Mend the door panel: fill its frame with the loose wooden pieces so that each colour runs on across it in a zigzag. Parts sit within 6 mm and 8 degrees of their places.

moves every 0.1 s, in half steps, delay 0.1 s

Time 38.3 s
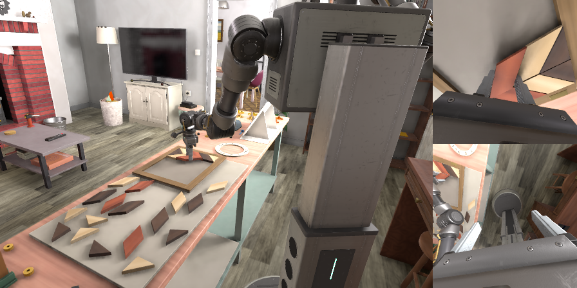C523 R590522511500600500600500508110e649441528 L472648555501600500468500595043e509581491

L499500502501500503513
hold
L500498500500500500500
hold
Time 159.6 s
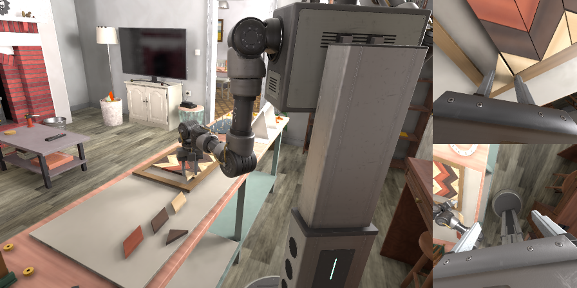C523 R590522511500600500600500508110e650441528 L477645504501600500595499532043e524595442

hold
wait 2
L498502499
L498506499
L500510500
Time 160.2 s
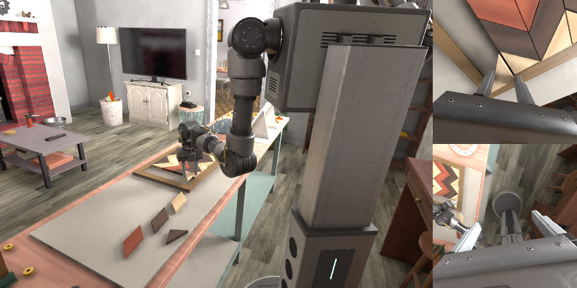C523 R590522511500600500600500508110e650441528 L477645504501600500595500532043e524595442

L500512500
L501514498
L501512498
L503508499
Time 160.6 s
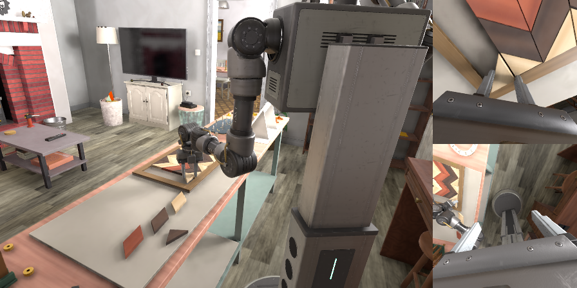C523 R590522511500600500600500508110e650441528 L477648504501600500595499532043e524595442

hold
hold
L502500501500500500514
hold
L500500500
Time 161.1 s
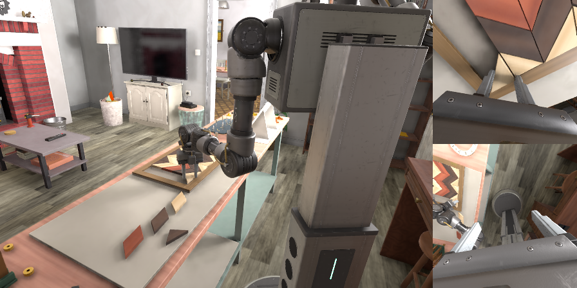C523 R590522511500600500600500508110e650441528 L478649504500600500595500532043e524595442

hold
hold
L500494500
L500488500
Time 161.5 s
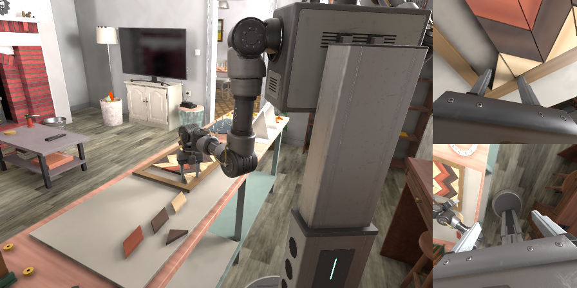C523 R590522511500600500600500508110e650441528 L478649504501600500595500532057e524595442

L499480497
L497478490500502500500
L492480469500508500500
L486484452500514500500
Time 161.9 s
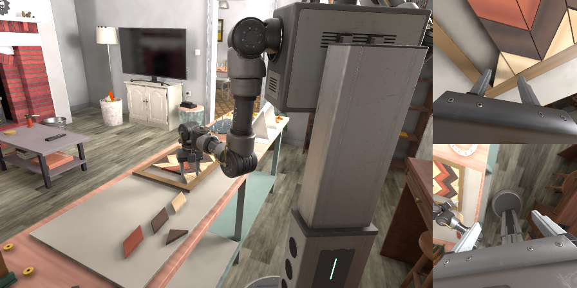C523 R590522511500600500600500508110e650441528 L477645503500600500595500531057e524595441

L488490459500512500500
Le494500483
L500500494499502502503
L489502462499512502500
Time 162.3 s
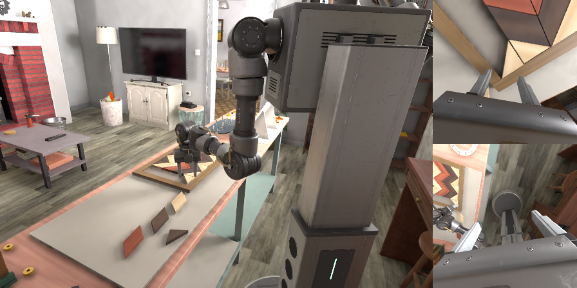C523 R590522511500600500600500508110e650441528 L475643496501600500597499525057e526595438

L475500414500524500500e531496469
L463500375500534500500e546494468
L461498364500538500500
L460502361500540500500
